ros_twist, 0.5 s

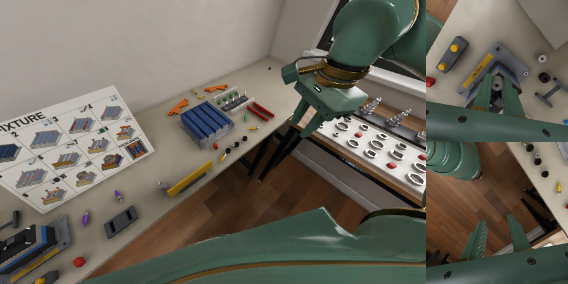R 308 -290 297, 0 0 -100, 100 -3 0, 34. L 226 540 99, -1 0 -100, 61 79 -1, 17. Base. Camera 126 -19 552, 59 -15 -80, -25 -97 0

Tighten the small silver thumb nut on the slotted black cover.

right_twist: {linear: {x: 0.000, y: 0.000, z: 0.000}, angular: {x: 0.00, y: 0.00, z: 0.00}}
right_gripper: {position: 0.034}
left_twist: {linear: {x: -0.001, y: 0.001, z: 0.002}, angular: {x: 0.00, y: 0.00, z: 0.35}}
left_gripper: {position: 0.032}
cmd_vel: {linear: {x: 0.000, y: 0.000}, angular: {z: 0.000}}
